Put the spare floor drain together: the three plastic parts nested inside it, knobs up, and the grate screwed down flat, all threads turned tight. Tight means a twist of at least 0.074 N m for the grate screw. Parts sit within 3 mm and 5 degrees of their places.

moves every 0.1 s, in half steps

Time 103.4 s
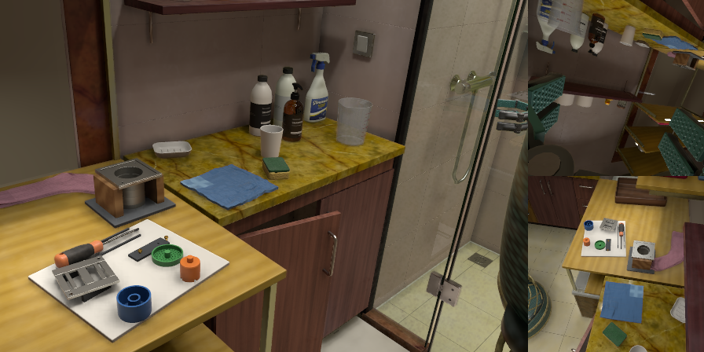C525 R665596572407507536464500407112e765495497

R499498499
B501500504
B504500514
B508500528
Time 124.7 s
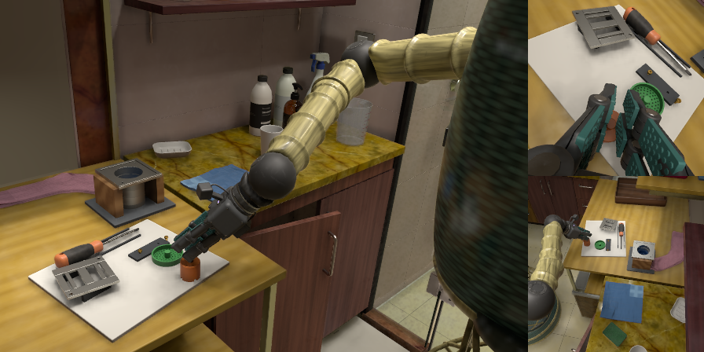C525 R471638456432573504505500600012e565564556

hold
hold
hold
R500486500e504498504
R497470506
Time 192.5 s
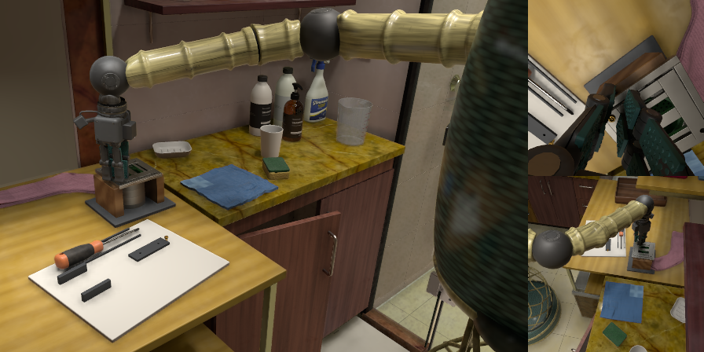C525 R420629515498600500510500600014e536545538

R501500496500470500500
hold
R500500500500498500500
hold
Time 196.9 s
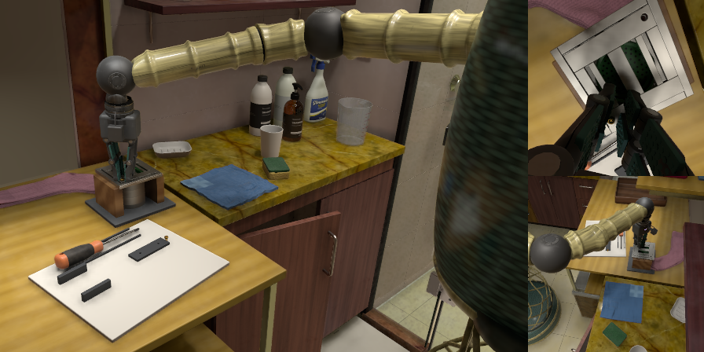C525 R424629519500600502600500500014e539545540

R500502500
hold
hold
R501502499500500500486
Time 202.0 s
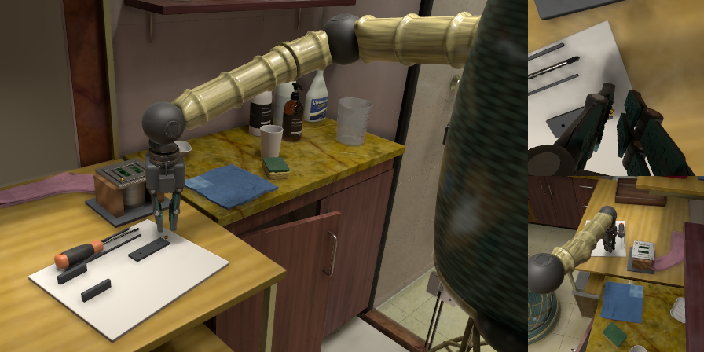C525 R454645491500600502596500527016e551549550

R501516499500500500500
hold
hold
hold
R499502499
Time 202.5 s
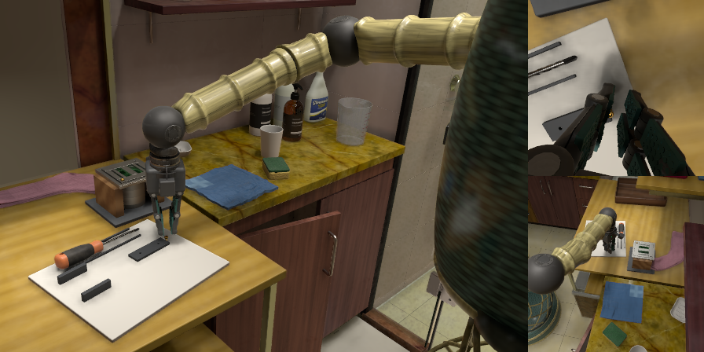C525 R454647491500600502596500527016e550550550

R497506497
R498510496
R499510499
R500510500
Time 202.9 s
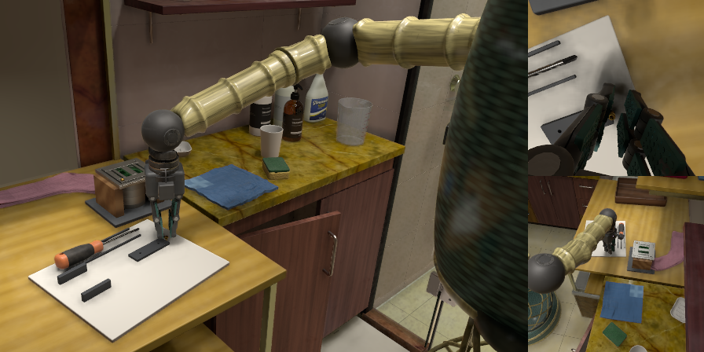C525 R453649490500600502596500526016e550551549

R500510500
hold
hold
R500498500500500500484
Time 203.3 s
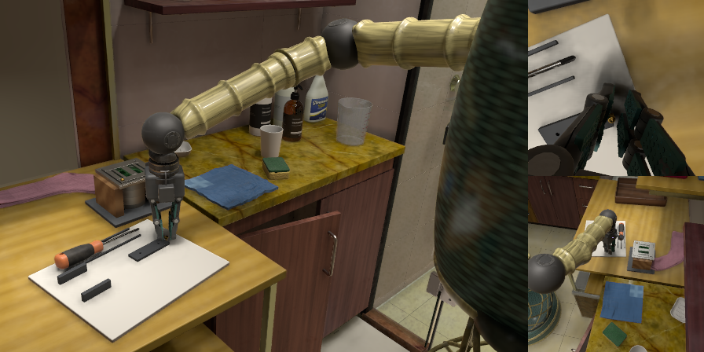C525 R453650490500600502596500526016e550551549

hold
hold
hold
hold
hold
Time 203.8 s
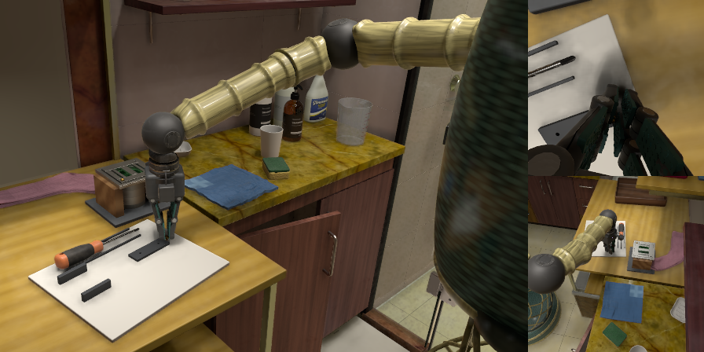C525 R453650490500600502596500526008e550551549

R500488497
R500472500
R493448510500494500500
R485430522500486500500
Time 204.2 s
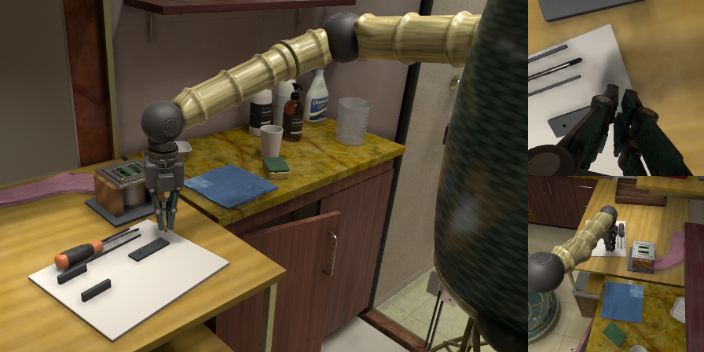C525 R452642492499600502596500530008e550548550

R472424542500474500500e506462511
R460430561500460500500e502466507
R452442573499452499500e502472504
R449450578500448500500e491476498
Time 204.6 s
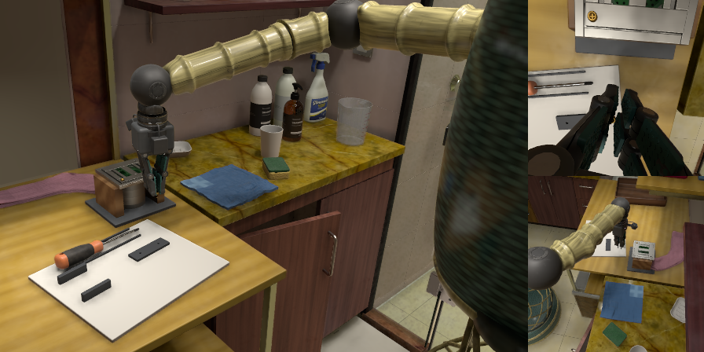C525 R445629503499600501585500553008e551540551

R448458580501448501500e493482496
R447462581501446501500e488486492
R447470581501446501500e484492488
R447476584503446500500
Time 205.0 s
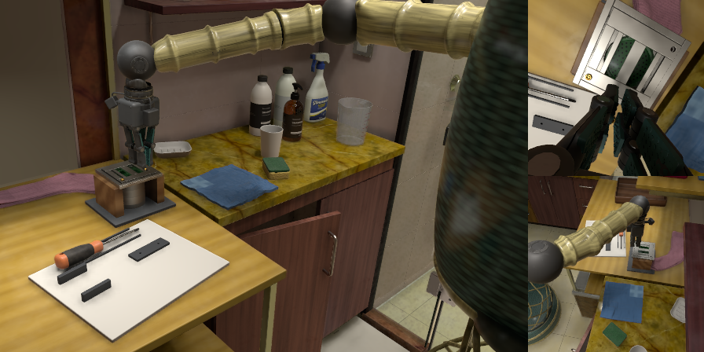C525 R432620523498600500554501584008e548537550

R447482584503448500500
R449490581501452501500
R455510573501466501500
R464526562501480501500
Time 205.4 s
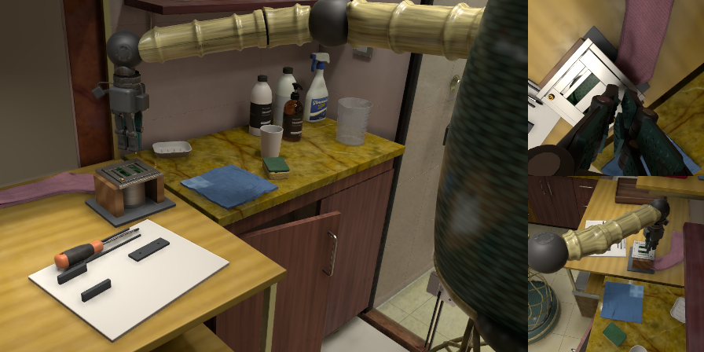C525 R422620540499600500526501596008e541538544

R479534538501490501500
R491530516
R499518501
hold
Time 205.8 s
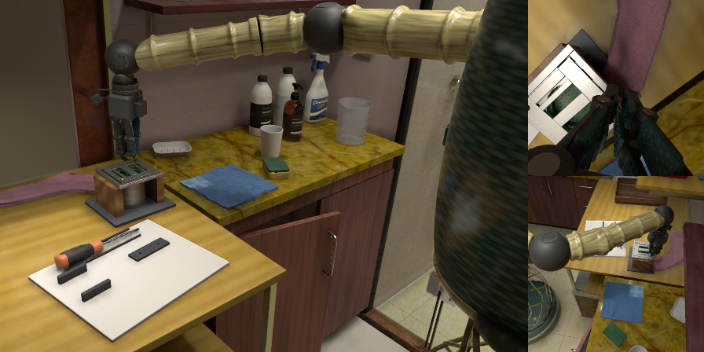C525 R420625544498600500524500597007e539542541

hold
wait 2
R501502501
R502504504
R502508504
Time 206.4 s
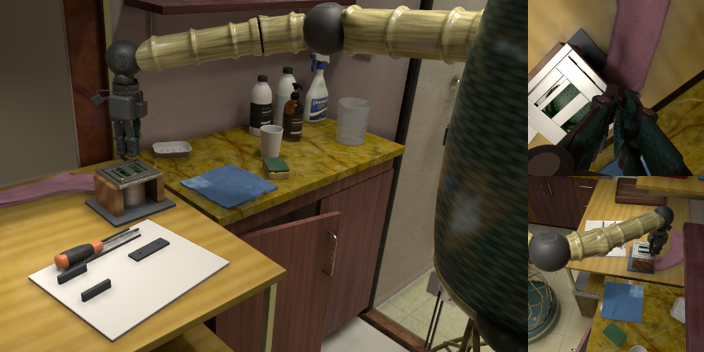C525 R420626544498600500524500597007e539542541

R501510501
R500510500
R499510499
R499510499
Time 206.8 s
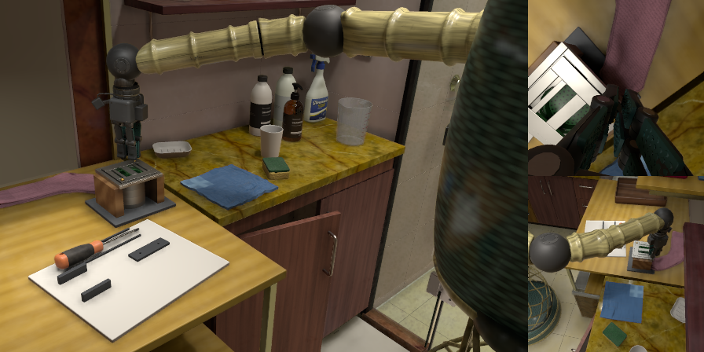C525 R420628545498600500524500597007e538543540

R500510500
R500500500
hold
hold
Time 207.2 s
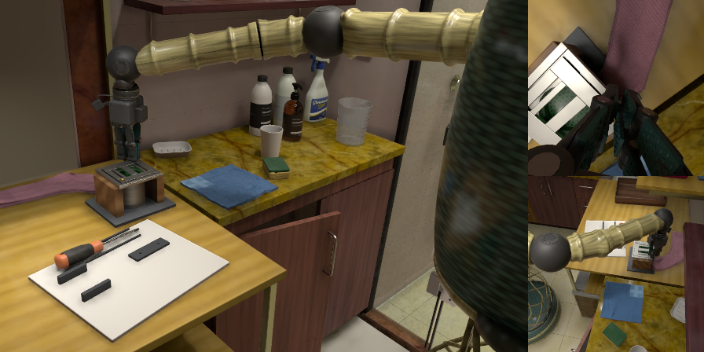C525 R420629544498600500524500597007e538544540

hold
hold
hold
R501500501501520501500
R503500506501544501500
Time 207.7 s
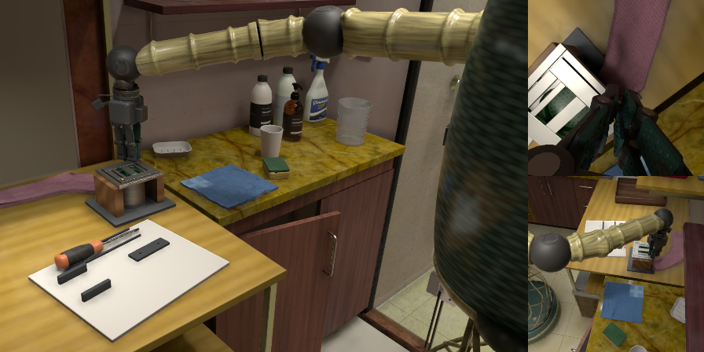C525 R420629544498600500525500597007e539544540

R503500508500570500500
R507500510500590500500
R510500509500600500500
R512500508500602500500
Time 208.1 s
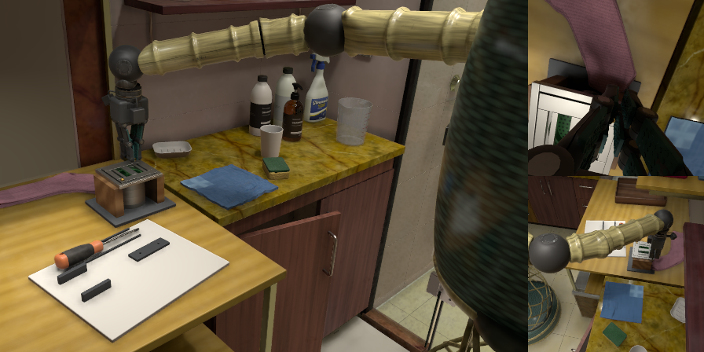C525 R422629547498600502579500561007e539543541

R513500507500600500500
R514500502500600500500
R516500501500600500500
R515500498500600500500
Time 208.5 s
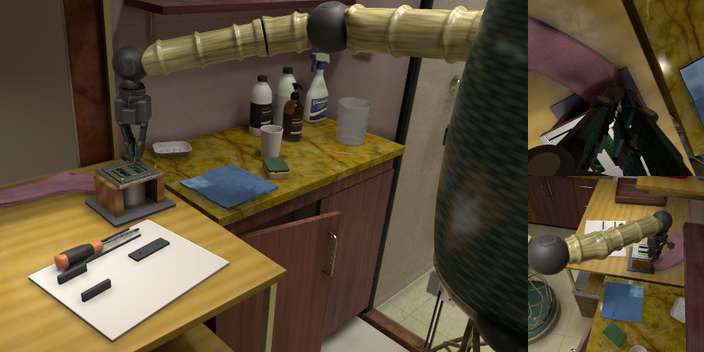C525 R424629547499600502600501499007e541541543

R514500497499602499500e510504507
R514500494499602499500
R511500491500600500500
R509500490500600500500
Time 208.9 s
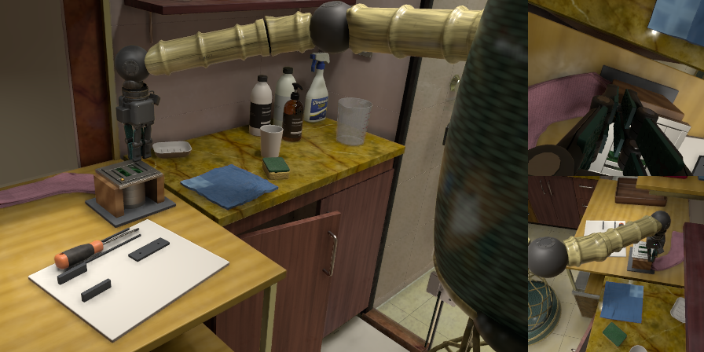C525 R427629546501600502572501431007e543541545

R507500487499602499500
R505500486499602499500
R502500486500600500500
R501500484500602500500
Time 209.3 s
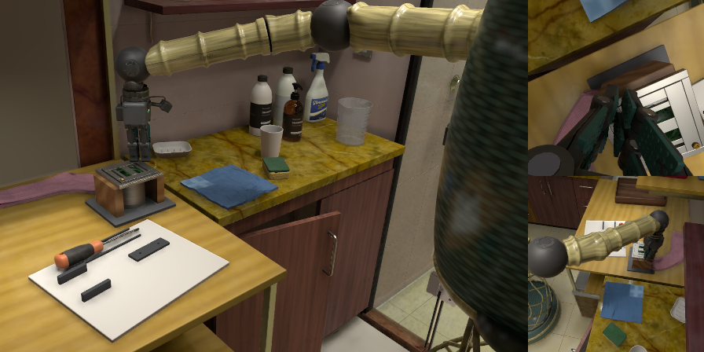C525 R428629543502600500496501400007e543540545

R499500486499602501500
R497500486499600501500
R494500489499600499500e493508493
R491500489499602499500
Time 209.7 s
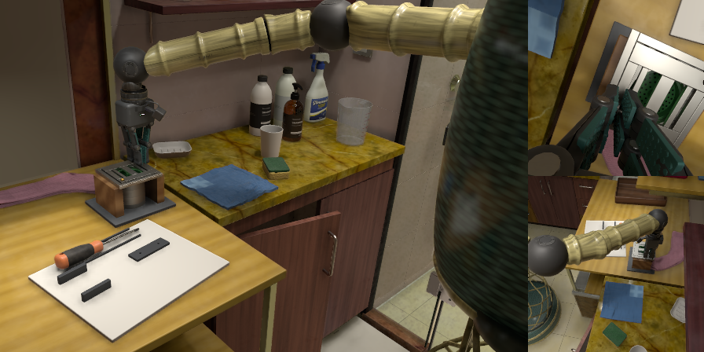C525 R427629541501600499429500430008e542540544

R490500491499604501500
R487500493499606501500
R487500496499608501500
R487500499500606500500
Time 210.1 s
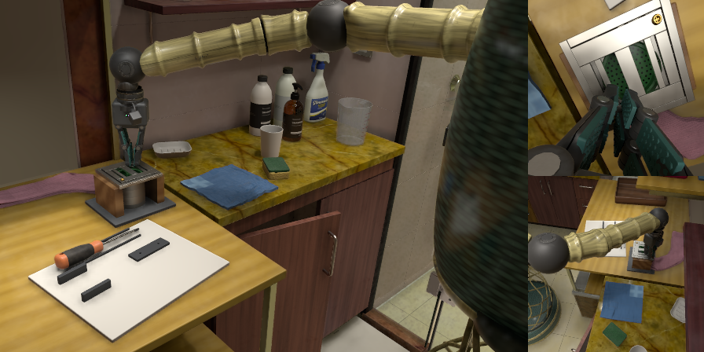C525 R424629540500600498400500491008e540540543

R487500502500606500500
R487500505499606501500
R490500507499604501500
R492500509500596500500
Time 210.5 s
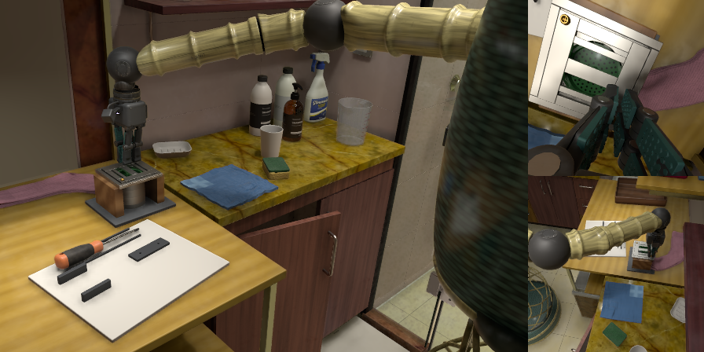C525 R421629541498600498430500571008e538540541

R495500509500578500500
R497500506500554500500e499508499
R500500503500528500500
R500500500
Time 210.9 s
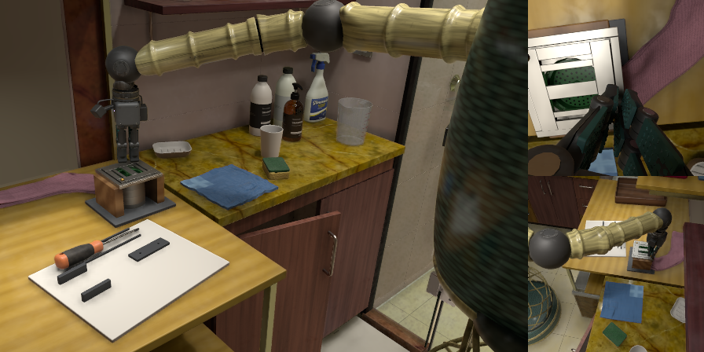C525 R420629542498600499465500594008e538540540

hold
R501500499500500500500
hold
hold
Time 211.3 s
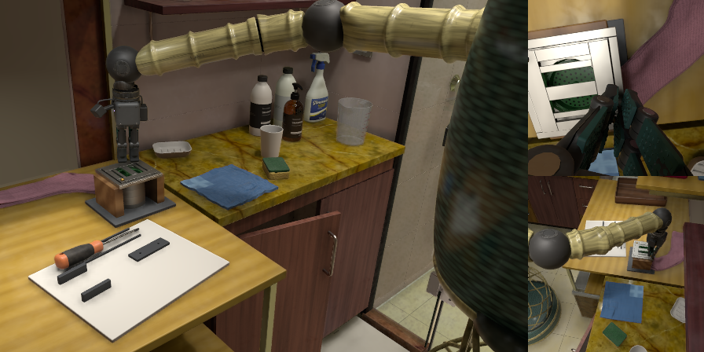C525 R420629542497600499466500594008e538540540

R501500499500500500510
R500498497500496500507
R501498496500478500500
R500498494501458499500
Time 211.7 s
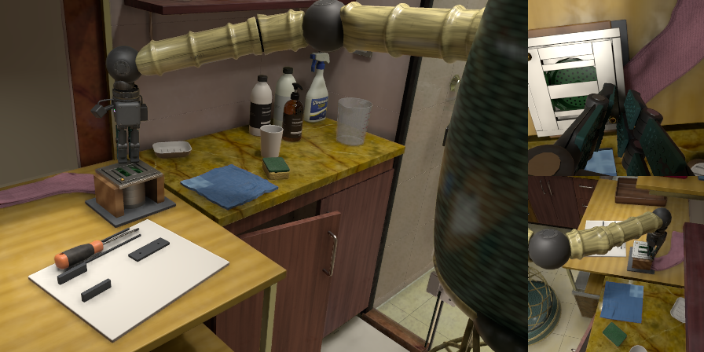C525 R420629542497600499460500592015e538540541

R504500493501432499500
R508500488500410500500
R511500491500398500500
R514498494500396500500
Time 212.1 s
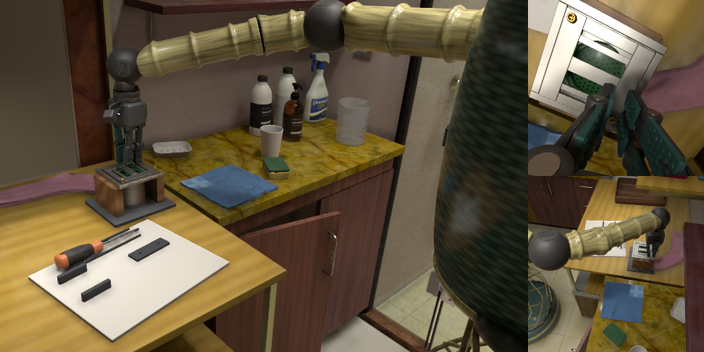C525 R422629540499600499414500551015e539540541

R514498494500394500500
R514500497500394500500
R514500499500394500500
R514500505501394499500
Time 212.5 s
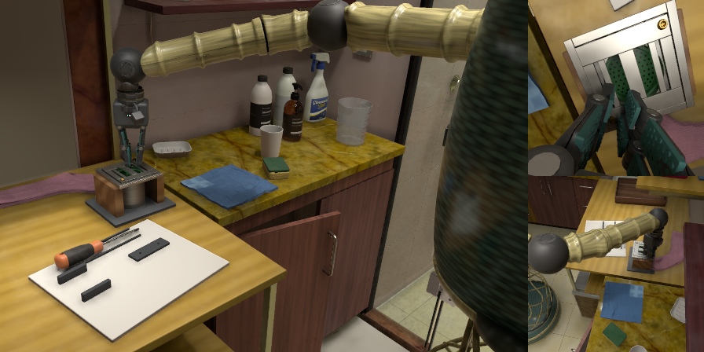C525 R425629539500600498403499475015e541540543

R513498507501396499500
R512500508500398500500
R509500508500398500500
R506500511500398500500
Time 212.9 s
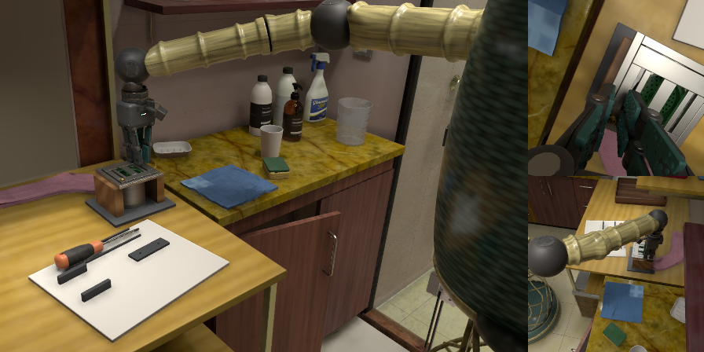C525 R428629541501600499448500415015e543540545

R503500514500398500500
R502500513501400499500e500510500
R499498513501400499500
R496500513500398500500
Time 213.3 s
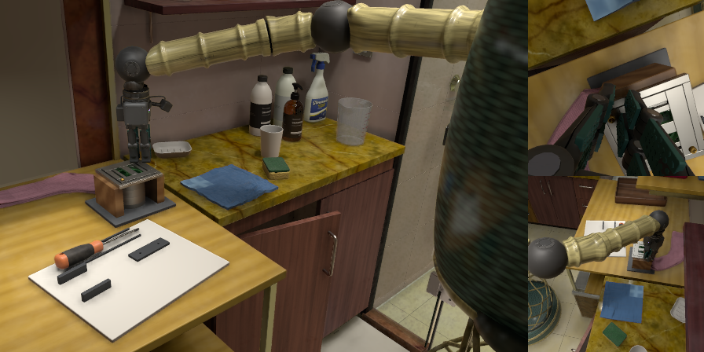C525 R428629544502600501520500402015e543541545

R495500512500398500500
R493500510500400500500
R489498509501400499500
R487500505501398499500
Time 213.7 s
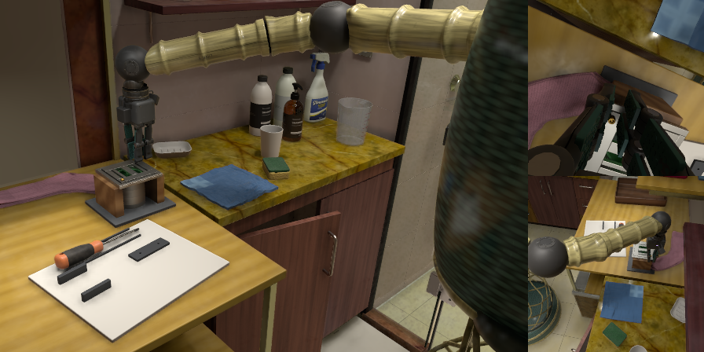C525 R427629547501600501576500435015e542541544

R486500503500398500500
R487500502500400500500
R489500500500400500500
R486500498500398500500
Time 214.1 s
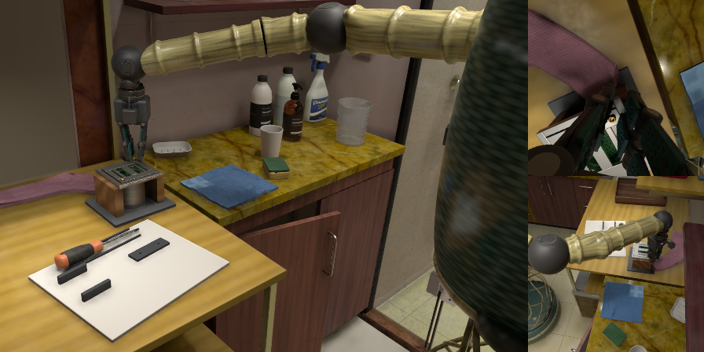C525 R424629547500600502600500505015e540542542

R486500495501398501500
R488500489501398501500
R491500489500400500500
R494498489500404500500
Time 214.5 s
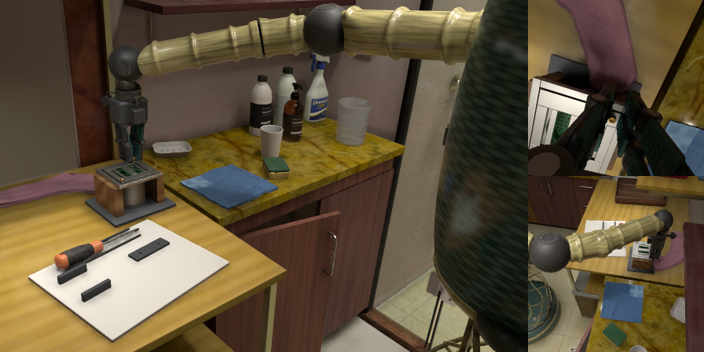C525 R421629546498600501562500579015e539543541

R495500490500422500500
R497500494501446499500
R498500496501472499500
hold
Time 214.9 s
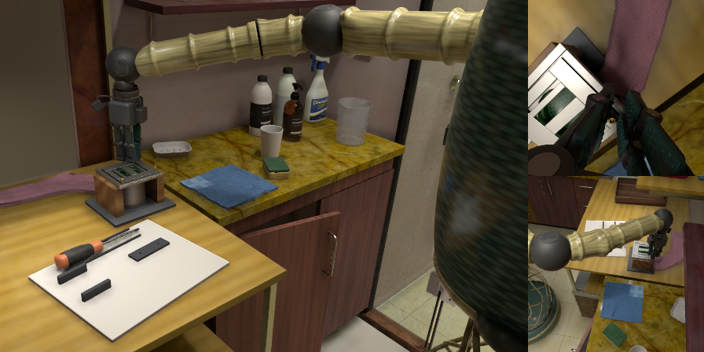C525 R420629544498600501524500597015e538543540

hold
R501498501499500501485
hold
R501500501500504500500
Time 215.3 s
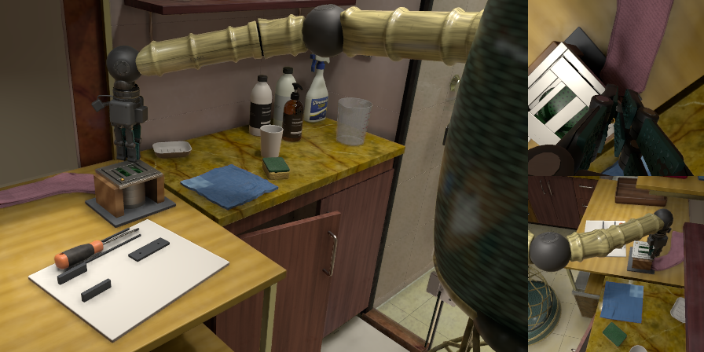C525 R420629544498600500523500597008e538543540

R502500504501522499500
R503500508500544500500e503506503
R505500510500570500500
R509500511500590500500
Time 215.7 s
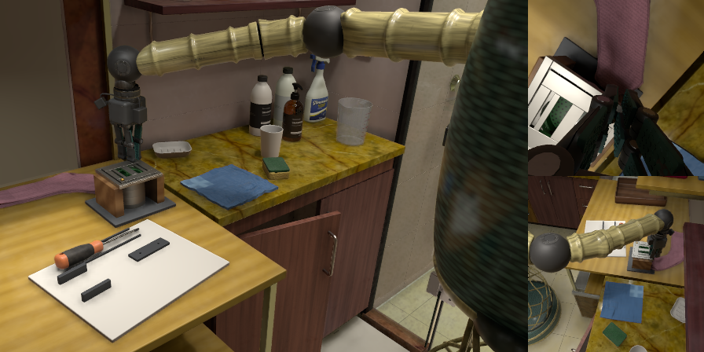C525 R421629546498600501552500586008e539544541

R510500512500598500500
R513500509501600499500
R514500508501602499500
R514500505500602500500
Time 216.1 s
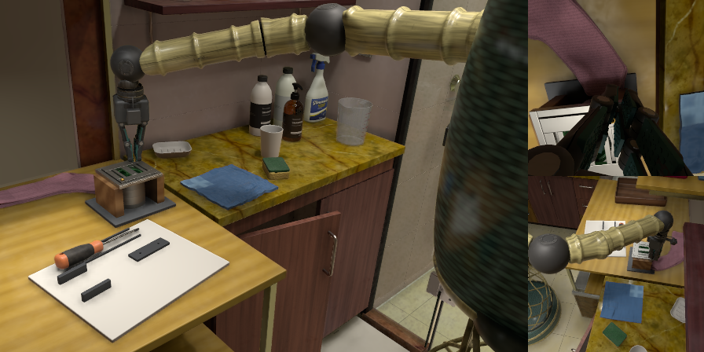C525 R423629547499600502593501536008e540542542

R516500504500600500500
R516500501500600500500
R515500498500600497500e510504507
R515500495499602499500e509504508
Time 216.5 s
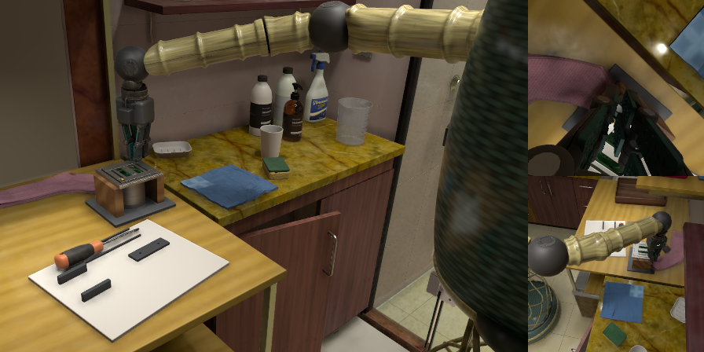C525 R426629547500600502589501454008e542542544

R512500492500602500500
R511500491500602500500
R509500490499602499500
R507500487499602499500
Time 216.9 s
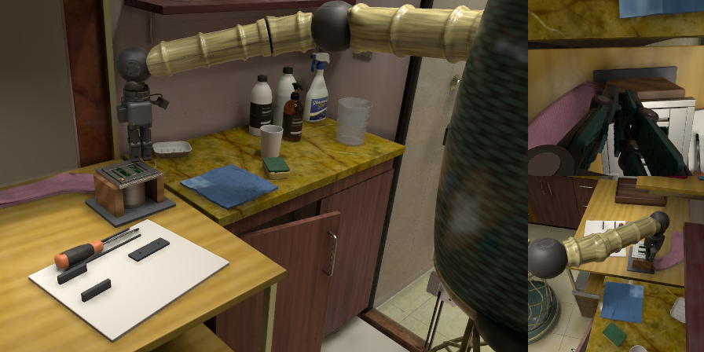C525 R428629545501600501542500409008e544541545

R504500487499602499500
R501500487499602499500
R498500487499602499500
R497500489500602500500e494504497
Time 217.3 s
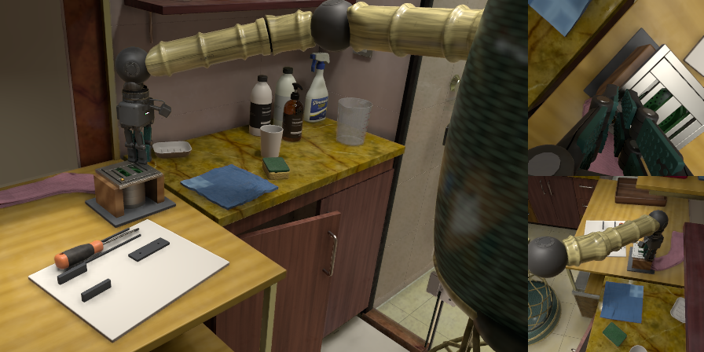C525 R428629542501600499459500409008e543540545

R494500489500602500500
R491500492500602500500
R490500493500602500500
R490500496500602500500
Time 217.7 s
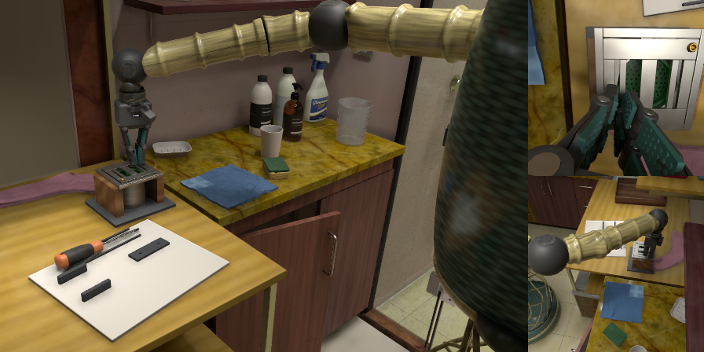C525 R426629540501600498412500453008e541541544

R489500498500604500500
R487500502499606501500
R487500505499606501500
R489500506500606500500
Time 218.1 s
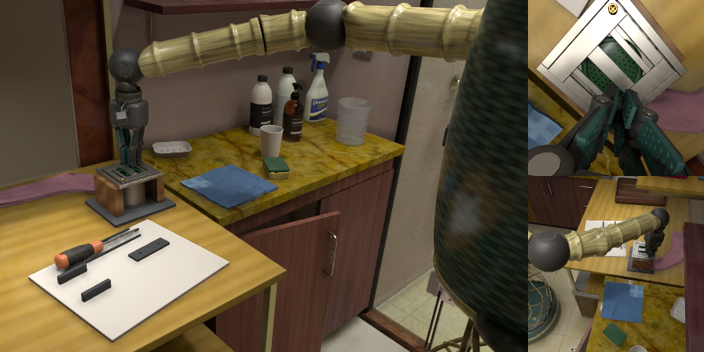C525 R422629540499600498407500538008e539540542

R491500510500604500500e493502493
R492500512500600500500e494506495
R496500510500580500500
R498500509500558500500
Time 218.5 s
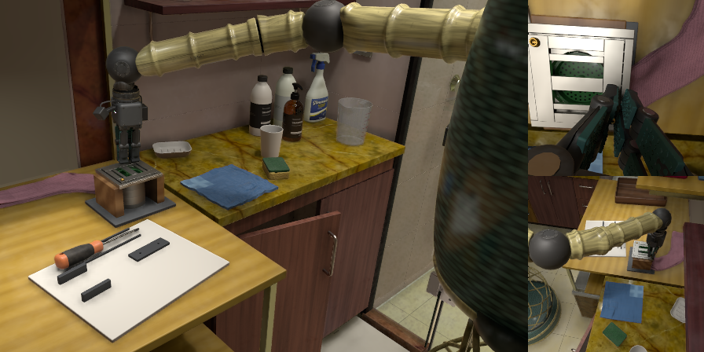C525 R420629542498600499454500589008e538540540

R500500506501532499500
hold
R501500501
hold
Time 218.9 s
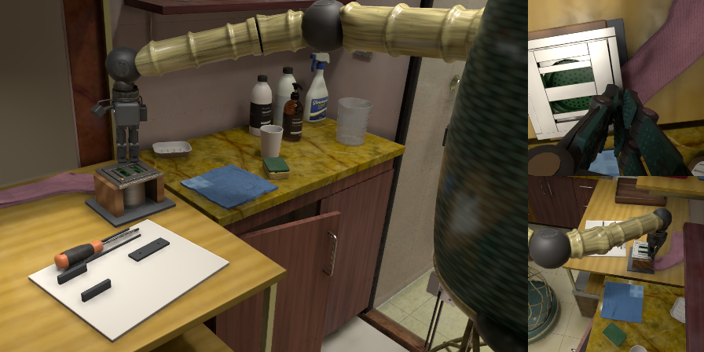C525 R420629542498600499467500594008e538540540

R501500501500498500510
R500498500500498500506
R501498499500496500500
R500498494500478500500
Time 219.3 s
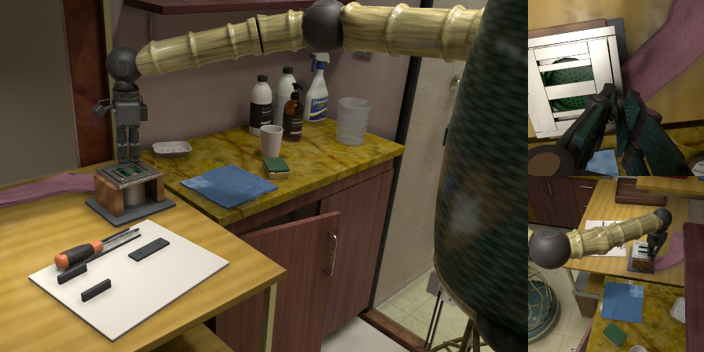C525 R420629542498600499466500594014e538540540

R501498493500456500500
R504500490501430499500
R509500490503410500500
R512500490501400501500
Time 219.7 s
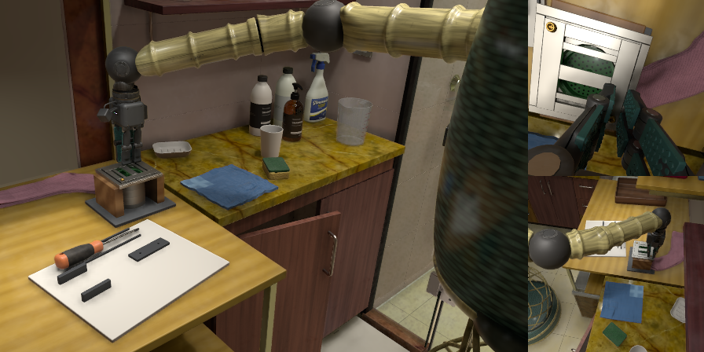C525 R421629540499600499426500567014e538540541

R514498494500396500500
R514498494500394500500
R514500497500394500500
R513500501500396500500
